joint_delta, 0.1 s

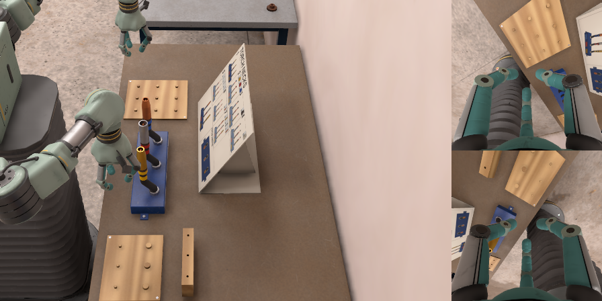R joints 115 53 -100 117 -109 112 26, 419 -258 275, 1 0 -100, -100 0 -1, 40, tips 0 -28 147, 24 14 146, -24 14 146. L joints 108 64 -95 117 -118 118 14, 413 328 246, 0 0 -100, 100 0 0, 35, tips 0 26 146, 22 -13 146, -22 -13 146. Torso joints 329. Base. Camera 627 -1221 1375, 5 69 -72, 100 -3 3

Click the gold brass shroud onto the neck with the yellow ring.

R505509495499498506486499t500500500i500499500m500500500 L500500500499500500500501t500499500i500501499m500501500 B500500500
